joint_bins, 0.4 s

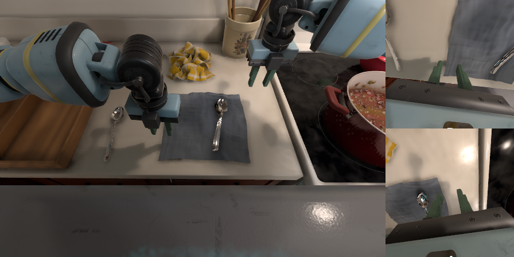R joints 113 36 -92 86 -87 90 -130, 550 -203 1006, -1 0 -100, 1 -100 0, 35. L joints 106 30 -88 117 -93 92 -98, 392 85 977, 0 -1 -100, -9 -100 1, 33. Torso joints 459. Base. Head 0 57. Camera 150 0 1362, 54 0 -84, 0 -100 0

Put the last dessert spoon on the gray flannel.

129 128 128 129 128 129 128 81 131 178 127 153 131 126 115 84 127 128 128 128 128 128
